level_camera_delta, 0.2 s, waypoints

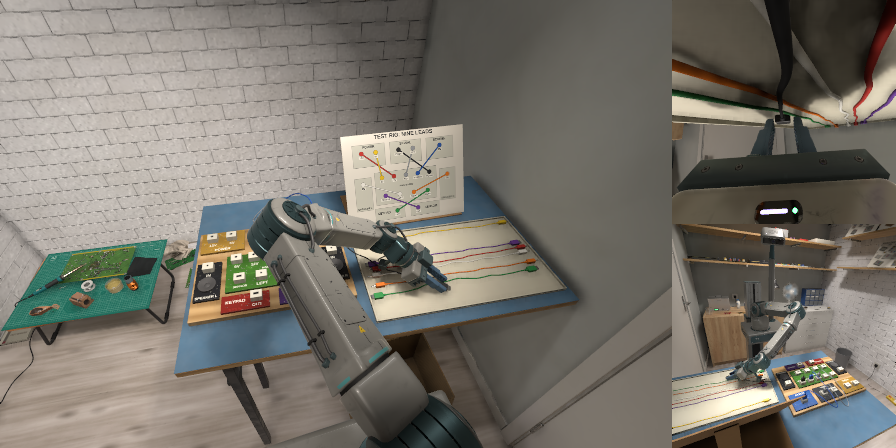R 293 727 543, 79 57 -24, 30 -1 95, 27. Base. Head -16 43. Camera 1550, 0 68 73, 100 0 0

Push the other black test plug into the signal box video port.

R500500500500500500473 B500500500
